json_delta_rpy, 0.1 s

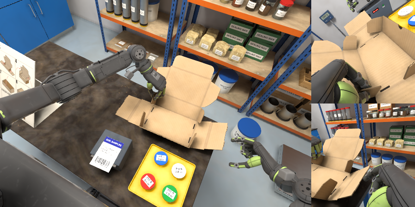R 452 -378 108, -4 71 -70, 98 18 12, 53, tips 15 0 125, 15 93 125, 6 44 75, -10 40 66, -21 39 60. L 567 5 68, -5 0 -100, -7 100 0, 0, tips 15 -40 124, 23 -51 126, 6 -52 124, -10 -40 61, -21 -39 55. Base. Camera 100 -181 702, 55 21 -81, 45 -89 7

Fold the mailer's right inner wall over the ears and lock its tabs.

{"right": {"position": {"x": -0.3, "y": -0.9, "z": -9.9}}, "left": {"position": {"x": -0.6, "y": -0.4, "z": -1.1}, "ring": {"ring_x": 0.1, "ring_y": 0.1, "ring_z": -1.0}, "little": {"little_x": -0.6, "little_y": -0.1, "little_z": -1.3}}}
